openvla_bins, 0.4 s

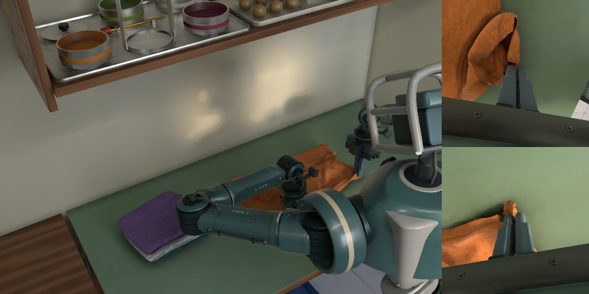R 457 83 1626, -2 89 45, 50 40 -77, 4. L 239 222 1441, 25 79 56, 48 40 -78, 2. Base. Camera 1075, -4 -80 -59

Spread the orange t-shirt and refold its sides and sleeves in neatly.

129 132 129 120 131 125 20 134 139 126 122 131 124 39 128 128 128
